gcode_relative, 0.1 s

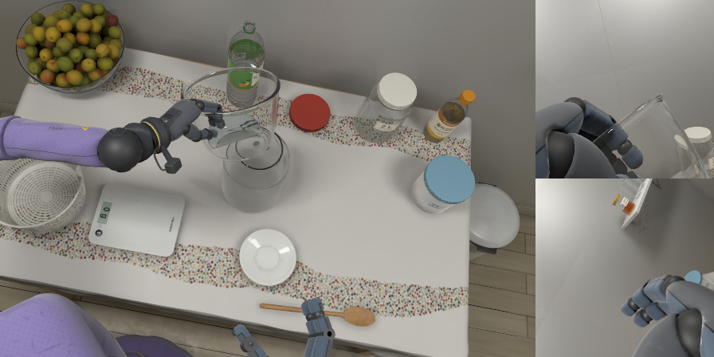R 404 -25 1420, 29 95 8, 92 -25 -31, 83, tips 17 -11 104, 26 92 107, 7 92 107. L 553 346 1165, 57 -27 -78, -76 -53 -38, 5, tips 18 -30 105, 26 -51 106, 7 -51 106. Camera 307 -28 2046, 29 24 -93, 81 -57 10

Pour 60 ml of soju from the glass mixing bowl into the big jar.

T2 G91 G1 X6.2 Y-17.5 Z4.8 A-2.7 B-0.8 C-1.7 S0.0
T2 M100 (middle) 0.0 1.9 -1.2
